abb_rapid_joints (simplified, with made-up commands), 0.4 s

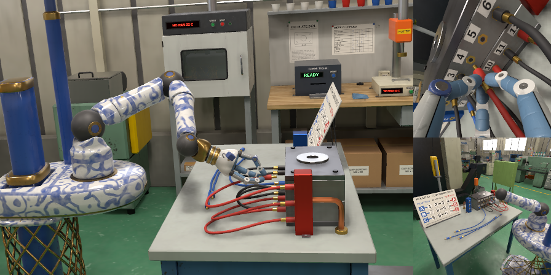R joints -39 71 -68 128 160 68 67, 624 -129 959, 90 -11 -42, -42 4 -91, 7, tips 0 -9 145, 11 7 146, -10 7 146. Torso joints 559. Base. Camera 535 -1761 1525, -4 97 -26, 100 3 -6
MoveAbsJ [-39.0,70.7,-68.1,127.5,159.8,67.8,67.0], v10, fine, tool0;
g_MoveTo 6.6;
Set_thumb [0.0,-9.0,145.4];
Set_index [10.7,6.6,145.9];
Set_middle [-10.4,6.7,145.9];
Set_torso [559.2];
Set_base [0.0,0.0,0.0];

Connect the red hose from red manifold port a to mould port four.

MoveAbsJ [-39.1,70.3,-68.2,126.5,158.8,66.1,67.5], v20, fine, tool0;
g_MoveTo 9.4;
Set_thumb [0.0,8.0,134.9];
Set_index [-13.3,-7.4,128.9];
Set_middle [13.6,-7.3,128.9];
Set_base [0.0,0.1,0.0];
